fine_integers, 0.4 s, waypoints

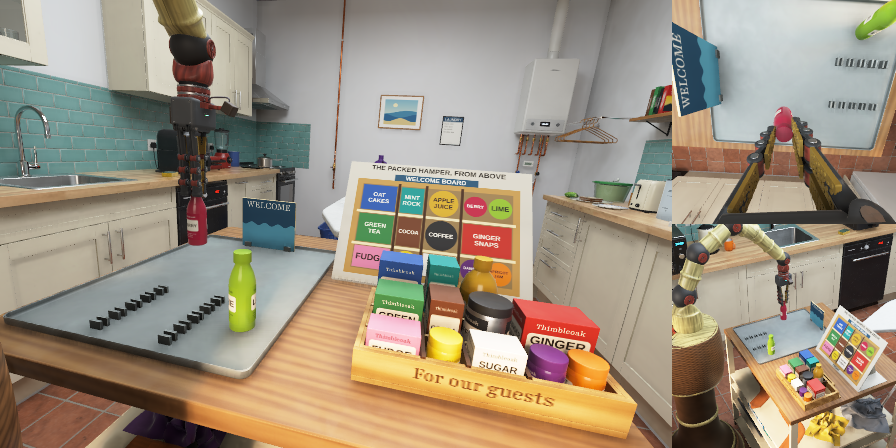R 651 101 193, 0 1 -100, -99 -11 -1, 25. Base. Camera 39 -360 288, 95 22 -22, 24 -97 7
65145,10117,19309,-23333,20876,47,2524,0,0,0

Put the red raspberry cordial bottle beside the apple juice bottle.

63056,-4532,22498,-23187,21141,44,1955,11,-6,0
